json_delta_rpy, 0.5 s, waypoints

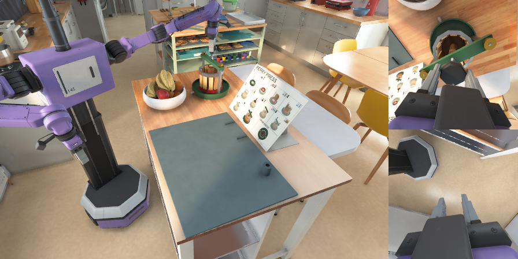R 441 -213 1033, 0 8 -100, 100 0 0, 38. L 370 726 1202, 0 0 -100, -47 88 0, 57. Base. Camera 1188 -368 1674, -51 58 -64, 75 66 -1

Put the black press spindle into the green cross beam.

{"right": {"position": {"x": -0.4, "y": -0.3, "z": 0.1}}, "left": {"position": {"x": -0.6, "y": -0.4, "z": 0.2}, "rotation": {"roll": 0.0, "pitch": 0.0, "yaw": -34.3}, "grip": 0.50}, "base": {"forward": 0.0, "left": 0.0, "turn_left": 0.1}}
